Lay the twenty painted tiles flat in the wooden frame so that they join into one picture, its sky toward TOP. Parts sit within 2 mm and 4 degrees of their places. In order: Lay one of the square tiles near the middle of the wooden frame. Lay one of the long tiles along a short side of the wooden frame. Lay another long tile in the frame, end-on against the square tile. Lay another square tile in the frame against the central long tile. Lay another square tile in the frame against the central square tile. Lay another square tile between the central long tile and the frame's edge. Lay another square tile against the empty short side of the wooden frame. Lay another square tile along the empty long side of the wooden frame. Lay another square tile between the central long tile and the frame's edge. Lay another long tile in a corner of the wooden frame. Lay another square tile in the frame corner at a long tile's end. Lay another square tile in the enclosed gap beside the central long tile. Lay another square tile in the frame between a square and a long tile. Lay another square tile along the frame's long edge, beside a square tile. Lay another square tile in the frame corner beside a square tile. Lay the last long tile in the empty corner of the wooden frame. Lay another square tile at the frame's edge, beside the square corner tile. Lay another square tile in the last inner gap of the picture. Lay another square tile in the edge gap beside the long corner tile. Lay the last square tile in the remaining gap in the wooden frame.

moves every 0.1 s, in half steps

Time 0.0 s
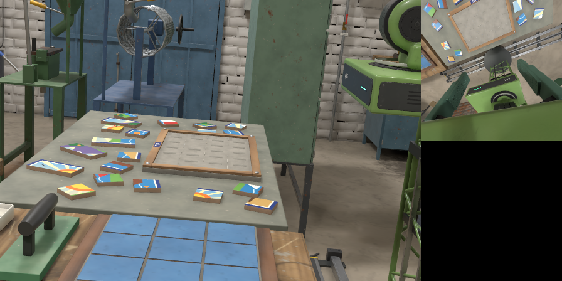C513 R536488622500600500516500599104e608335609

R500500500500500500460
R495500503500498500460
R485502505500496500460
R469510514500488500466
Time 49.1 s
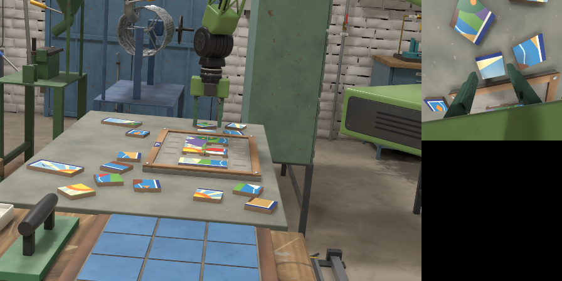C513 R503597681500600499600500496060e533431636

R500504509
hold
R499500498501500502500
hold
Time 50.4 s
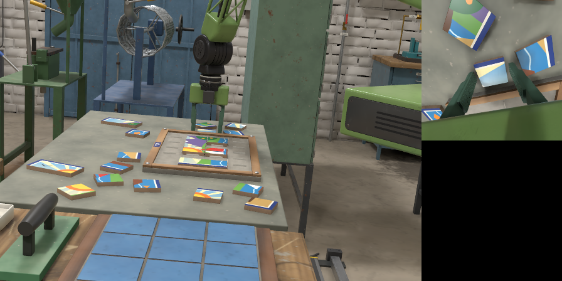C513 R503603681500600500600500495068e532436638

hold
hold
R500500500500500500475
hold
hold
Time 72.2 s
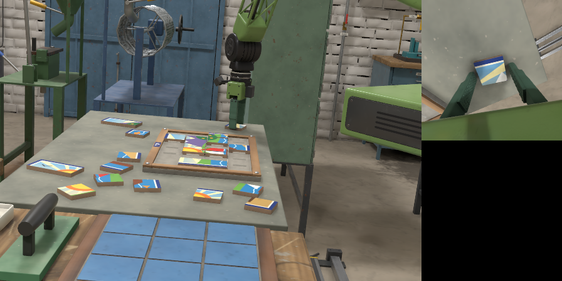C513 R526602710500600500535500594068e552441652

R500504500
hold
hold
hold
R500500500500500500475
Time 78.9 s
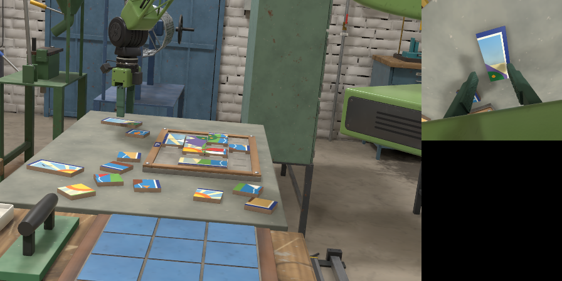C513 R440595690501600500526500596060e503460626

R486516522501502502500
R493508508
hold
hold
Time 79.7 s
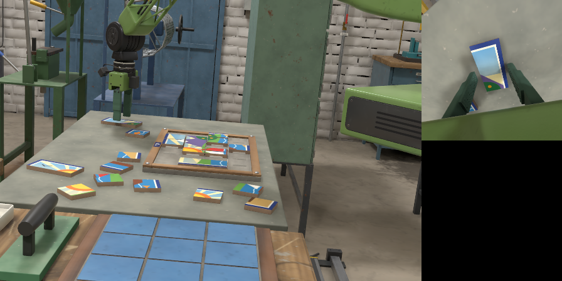C513 R438599693500600500527500596068e502466628

R499516498
R499514498
R500510500
hold
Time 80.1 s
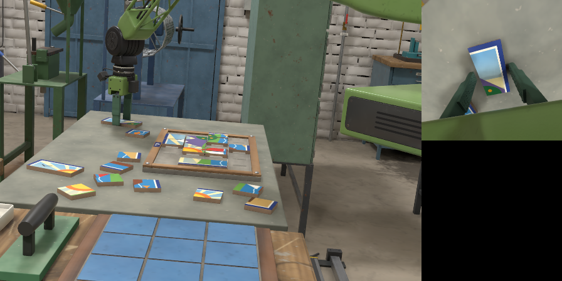C513 R438602693500600500527500596068e502468628

hold
hold
R500502500500500500475
hold
R500500500
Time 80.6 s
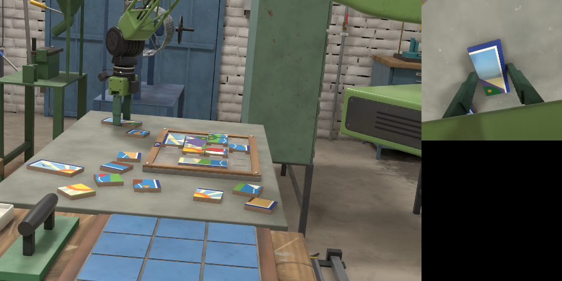C513 R438602693500600500527500596057e502468628

hold
hold
hold
R500498500
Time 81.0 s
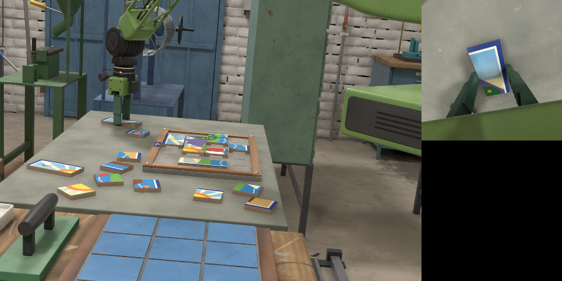C513 R438602693500600500527500596054e502468628

R500488500
R500478500
R503464496
R512458492500498500500
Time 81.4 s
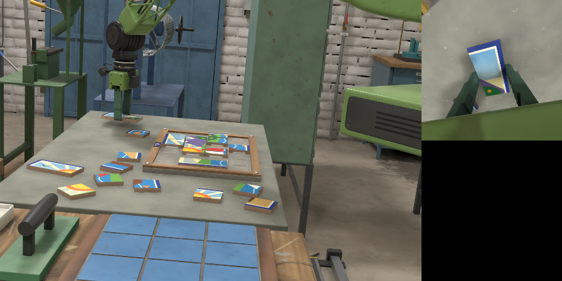C513 R438597693500600500527500596054e503465627

R534458478500496500500
R556468460500492500500
R579482443500488500500
R597492430499486498500
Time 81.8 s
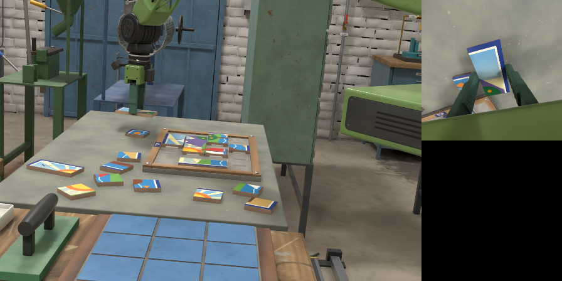C513 R452591683499600501520499598054e507448625

R606498426499486498500
R610500424499486498500
R608502425497486499500
R603506427497488499500
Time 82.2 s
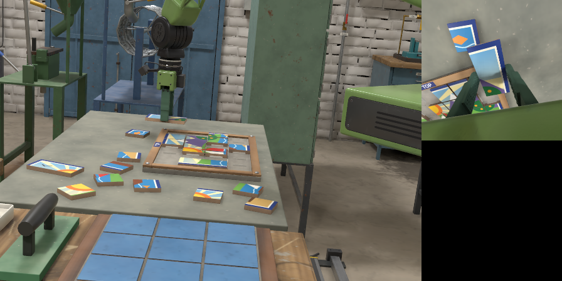C513 R476592667499600500510500600054e515431622

R586510439499490498500
R566512453499490498500
R544512471
R524508484500498500500
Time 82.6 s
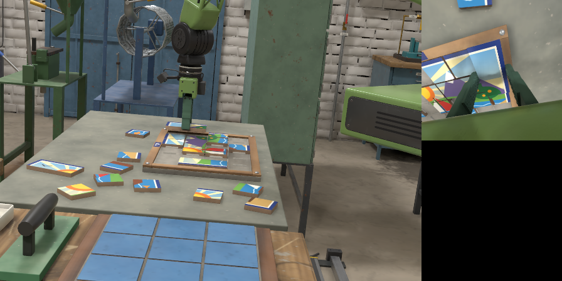C513 R489594658500600500504500600054e520426622

R508504494500498500500
hold
hold
hold
R500504500
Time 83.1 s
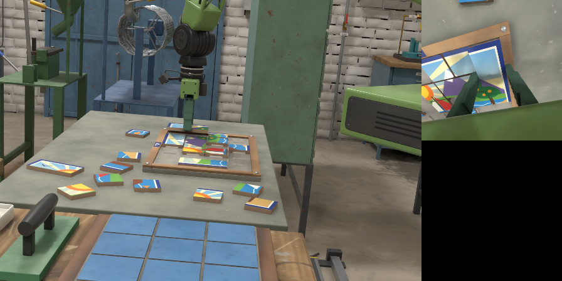C513 R489595658500600500504500600054e520426623

R498510501
R498514501
R500514500
R500510500
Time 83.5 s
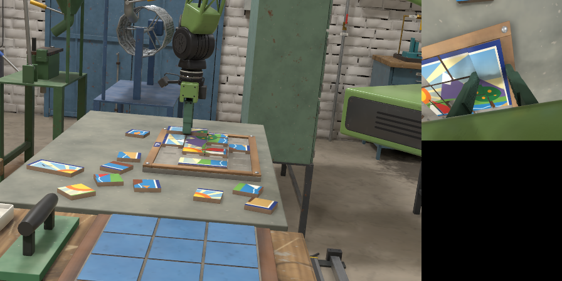C513 R489597658500600500504500600054e519428623

R500506500
hold
hold
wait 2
R500500500500500500510
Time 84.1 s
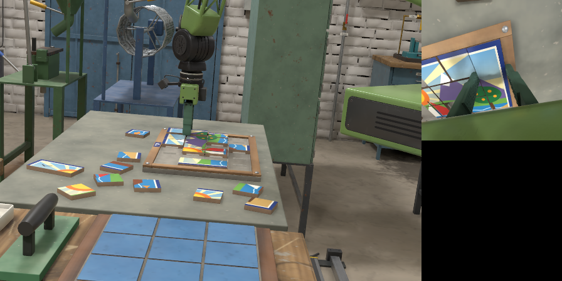C513 R489598658500600500504500600054e519429624

R500500500500500500505
hold
hold
R500498500
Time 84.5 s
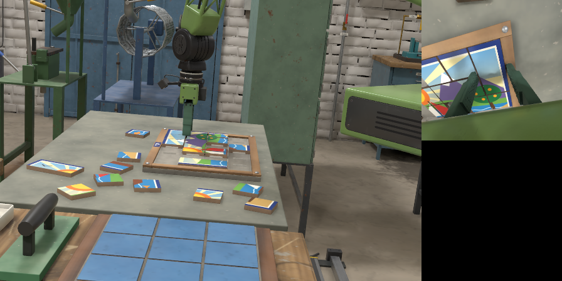C513 R489598658500600500504500600059e519428624

R501494502
R496486502
R489480501
R466478503500504500500
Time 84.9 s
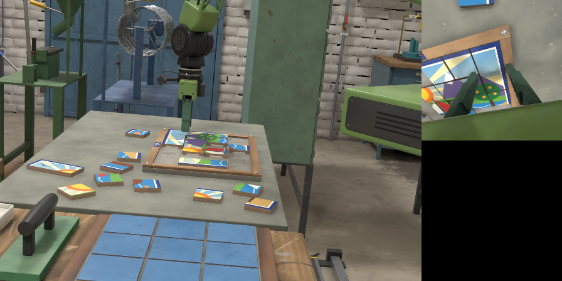C513 R488595658500600500504500600059e519427623

R437482507500510500500
R410492511500516500500
R391504512500518500500
R391514512500518500500
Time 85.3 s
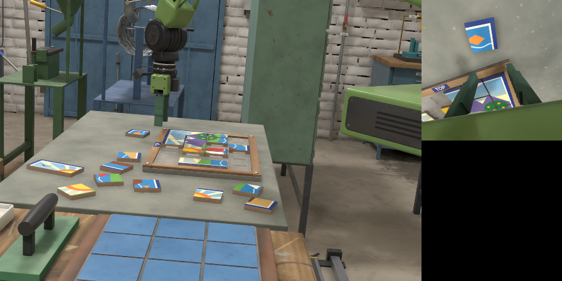C513 R470593660500600500514500599059e511431618

R406518511500516500500
R434518509500510500500
R461514505501506502500
R483510501
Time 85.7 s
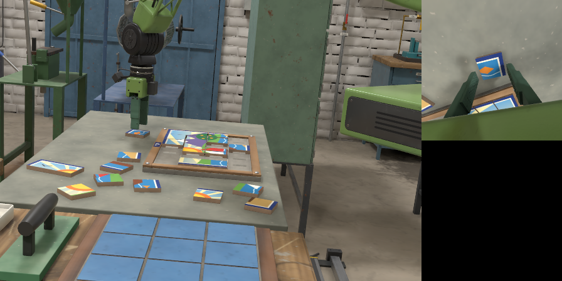C513 R454597662500600500523500597059e503440616

hold
hold
R500500500
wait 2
R500508500500500500509
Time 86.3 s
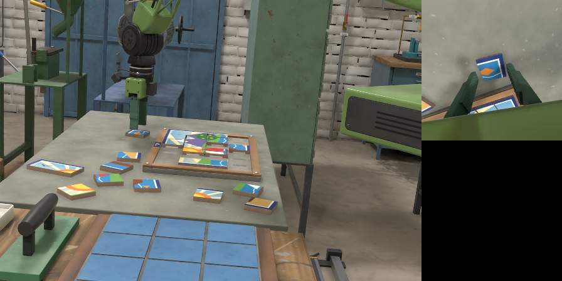C513 R454597662500600500523500597059e503440616

R500516500
R500520500
R500518500
R500514500
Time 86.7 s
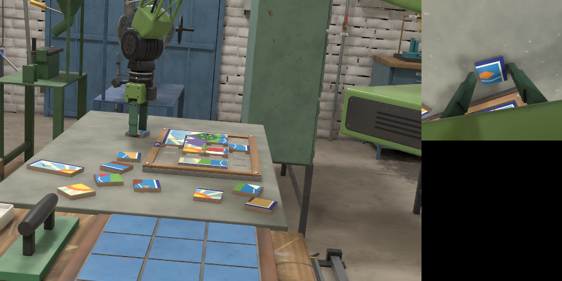C513 R454601662500600500523500597068e502443617

R500508500
R500502500
hold
hold
R500500500500500500475
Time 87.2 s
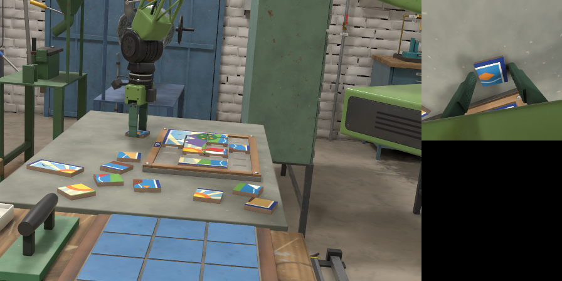C513 R454602662500600500523500597068e502444617

hold
hold
hold
hold
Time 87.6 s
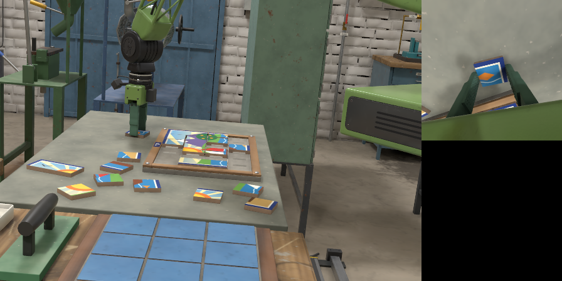C513 R454602662500600500523500597054e502444617

hold
R500494500
R500484500
R502472499500502500500
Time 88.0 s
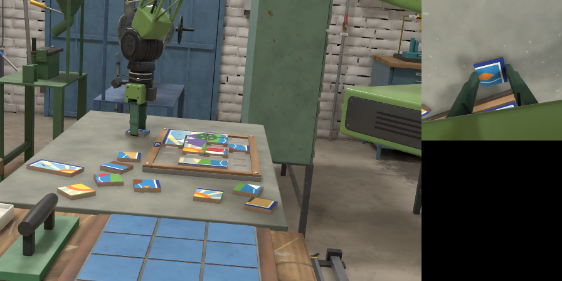C513 R454601662500600500523500597054e502443617

R505462496500504500500
R515460484500518500500
R530462466500538500500
R546476447499556498500
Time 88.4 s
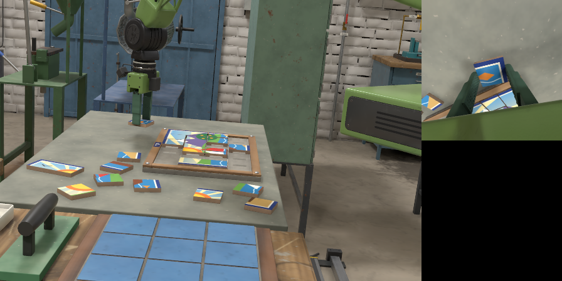C513 R457593658500600500537500593054e505434614

R557488433499570498500
R563498426499576498500
R563498426500578500500
R563500426500578500500
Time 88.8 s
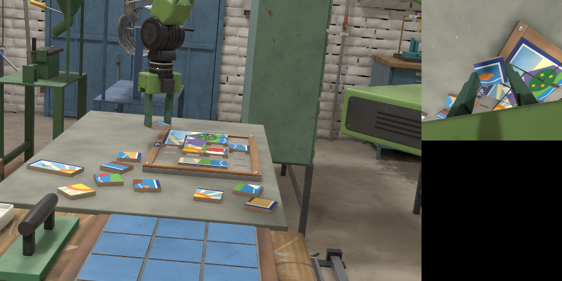C513 R471591643500600501581500559054e508424609

R562500429497578499500
R563500428497578499500
R563500428500578500500
R563498426500578500500
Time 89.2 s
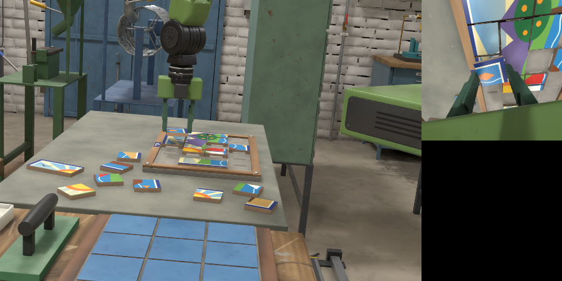C513 R484591628500600500600500504054e509417605

R561500427499580498500
R563500428499580498500
R564500425499580498500
R557500433500570500500
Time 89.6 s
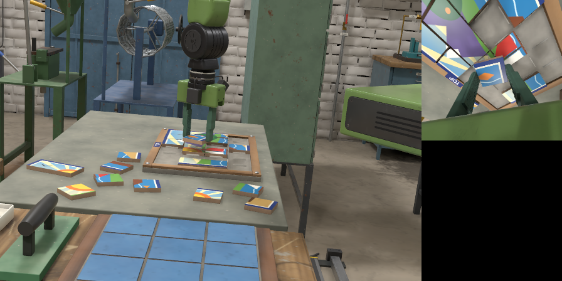C513 R498591612500600500585500447054e510413602

R544500448500556500500
R538500458499548498500
R536500459497544499500
R540502453498550501500
